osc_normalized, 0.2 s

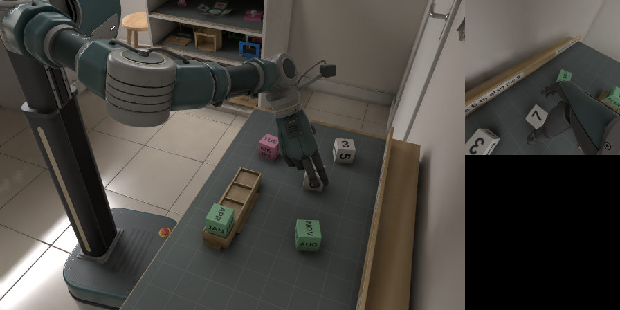R 649 -114 87, 37 28 -89, 27 -95 -18, 89, tips 15 -6 125, 24 98 125, 6 98 125, -10 40 63, -21 40 58. Base. Camera 606 -775 658, -17 74 -66, 97 23 1

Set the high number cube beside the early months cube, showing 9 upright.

[0.004, -0.025, 0.002, 0.183, -0.005, 0.346, -0.93, 0.000, 0.000, 0.000, 0.000, 0.000, 0.000, 0.000, 0.000, 0.000, 0.000, 0.000, 0.000, -0.003, 0.001, 0.007, 0.000, 0.000, 0.000]
